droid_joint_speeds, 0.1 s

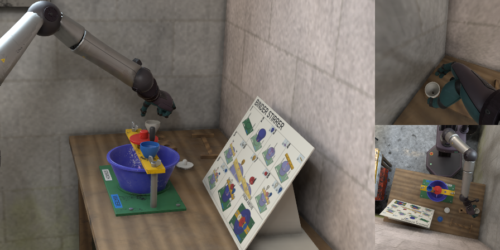R joints -32 59 -29 72 96 36 -43, 708 295 100, -6 60 -80, 100 8 -1, 65, tips 15 7 124, 24 86 125, 7 87 126, -10 40 66, -21 39 60. Torso joints 657. Base. Camera -10 -1604 746, 39 87 -32, 92 -39 4

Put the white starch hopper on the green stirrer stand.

[0.01, 0.07, 0.06, -0.03, 0.06, -0.05, -0.08, 0.33, 0.000, 0.000, 0.000, 0.000, 0.000, 0.000, 0.000, 0.000, 0.000, 0.000, 0.000, 0.000, 0.000, 0.000, 0.000, 0.000, 0.000, 0.000, 0.00]
